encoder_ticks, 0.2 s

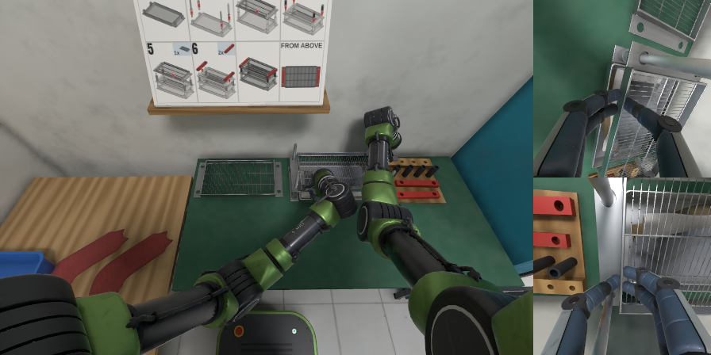R joints 12 38 62 -37 -85 -112, 682 -423 900, 0 0 -100, -13 99 0, 0, tips 0 -9 145, 12 8 146, -12 6 146. L joints -51 24 77 -54 -70 -115, 563 -175 897, 37 5 -93, 92 14 37, 1, tips 0 8 145, 12 -8 146, -12 -12 145. Torso joints 631. Base. Head 0 55. Camera 107 -2 1626, 57 0 -82, 0 -100 0
2190,2480,2759,1624,1076,774,0,0,-9,145,12,8,146,-12,6,146,1464,2326,2926,1430,1253,734,1,0,8,145,12,-8,146,-12,-12,145,631,0,0,2048,2047,2673

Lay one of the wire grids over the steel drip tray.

2190,2480,2758,1624,1077,773,5,0,-12,145,12,12,146,-12,10,146,1464,2326,2925,1431,1252,733,6,0,11,145,12,-13,146,-12,-15,145,631,0,0,2048,2047,2673
